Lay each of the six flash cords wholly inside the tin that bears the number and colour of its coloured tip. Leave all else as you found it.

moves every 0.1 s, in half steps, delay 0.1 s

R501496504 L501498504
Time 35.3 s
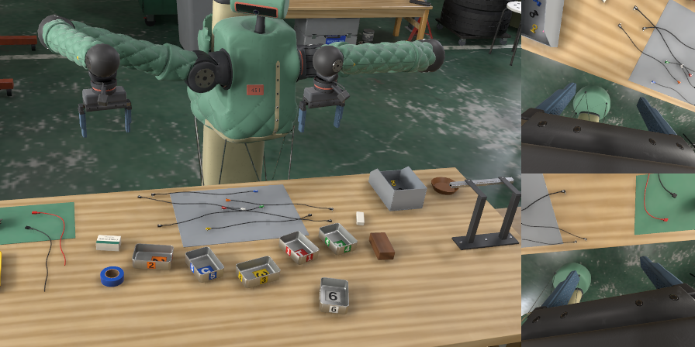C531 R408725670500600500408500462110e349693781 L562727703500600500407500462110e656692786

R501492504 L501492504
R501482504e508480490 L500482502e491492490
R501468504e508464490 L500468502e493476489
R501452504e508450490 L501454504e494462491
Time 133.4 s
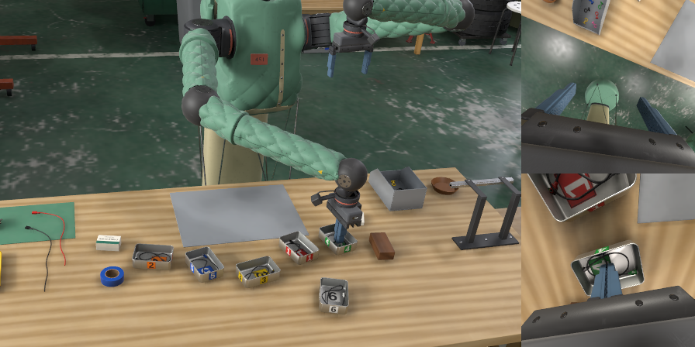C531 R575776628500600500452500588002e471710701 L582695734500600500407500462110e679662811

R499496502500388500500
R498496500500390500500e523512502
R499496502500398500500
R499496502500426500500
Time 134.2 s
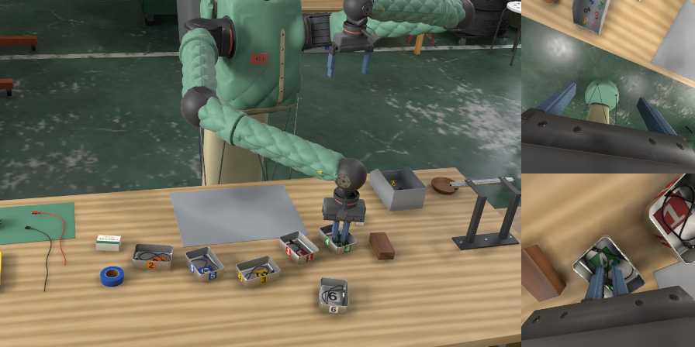C531 R575776628500600500400500499014e471711701 L582695734500600500407500462110e679661811

R496492501
R498478500
R496460501
R485436498e513476501
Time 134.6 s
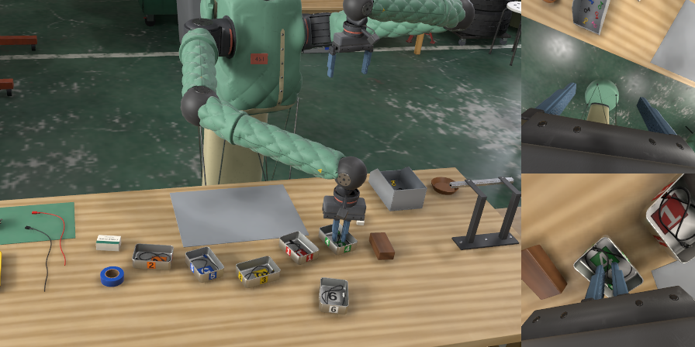C531 R575774628500600500400500500014e471710701 L582695734500600500407500462110e679661811

R467422492e500470500
R446430483e487478499
R437458479e483492498
R455482484
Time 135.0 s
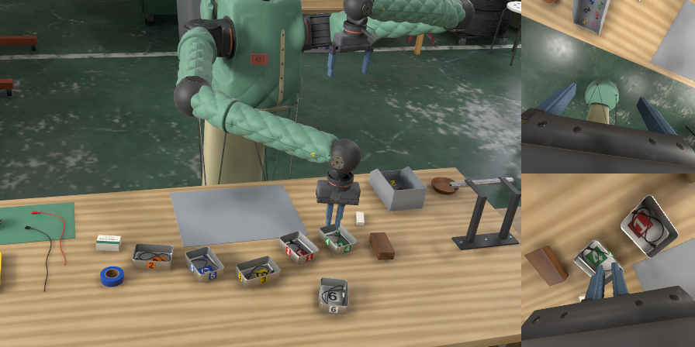C531 R567760625500600500400500500014e465703701 L582694734500600500407500462110e679662811

hold
hold
hold
R495474512500500500540
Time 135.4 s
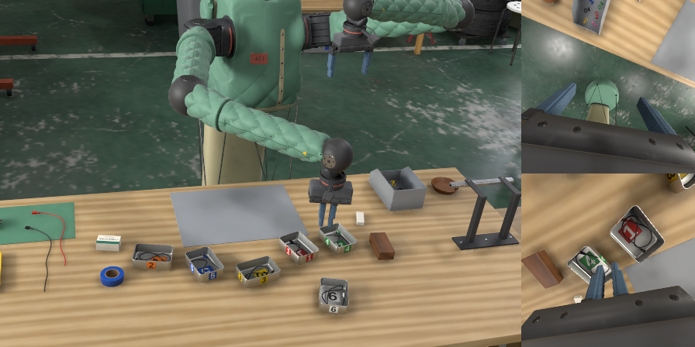C531 R563759623500600500400500500014e462702701 L582695734500600500407500462110e679661811

R489450521500500500540
R483422533500500500540
R482404542500500500540e488464503
R478394545500500500540e481456507
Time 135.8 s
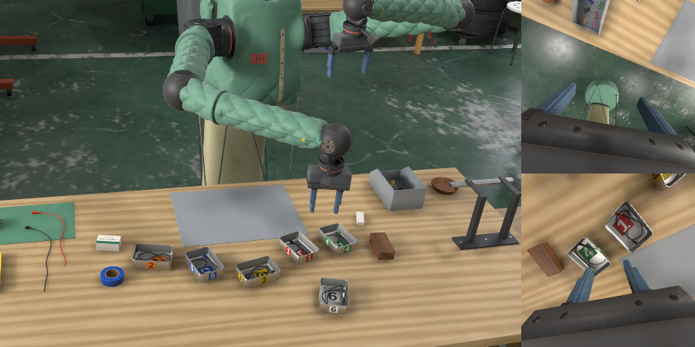C531 R561748628500600500400500500054e458699701 L582695734500600500407500462110e679661811

R480400544500500500540e487462505
R484416535502500500527e493470506
R490438525
R495466514
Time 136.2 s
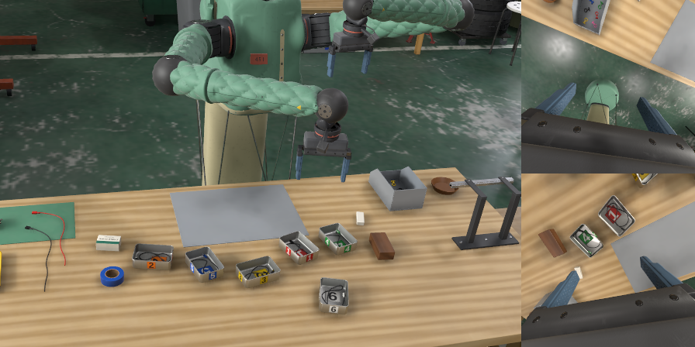C531 R557729636500600500400500499110e450689703 L582694734500600500407500462110e679662811

R498488507
hold
hold
hold
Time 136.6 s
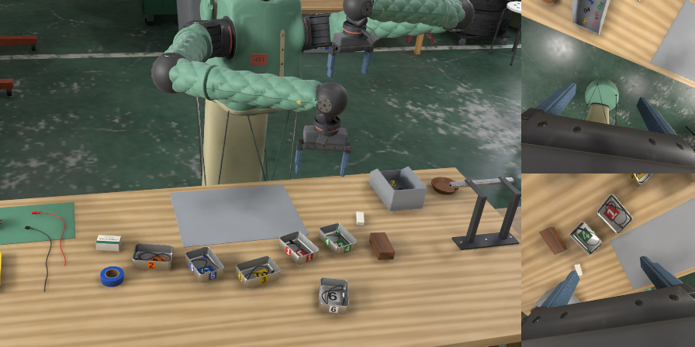C531 R557727637500600500400500500110e449687703 L582695734500600500407500462110e679662811

hold
hold
hold
hold
hold
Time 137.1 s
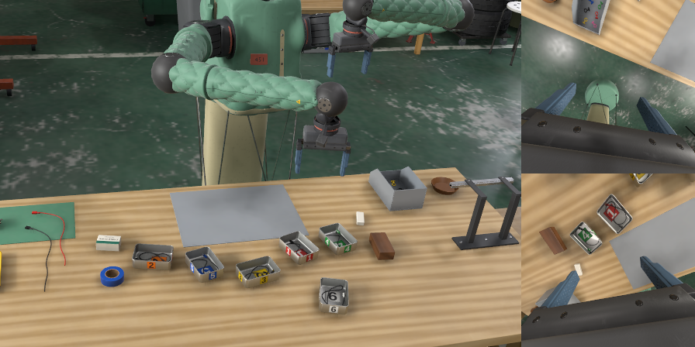C531 R557727637500600500400500500110e449687703 L582694734500600500407500462110e679662811

hold
hold
hold
hold
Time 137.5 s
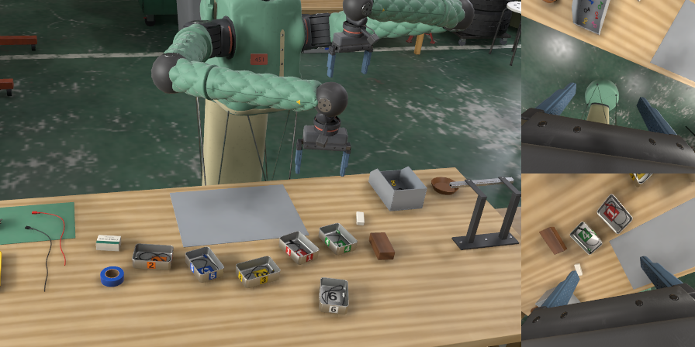C531 R557727637500600500400500500110e449687703 L582695734500600500407500462110e679662811

done
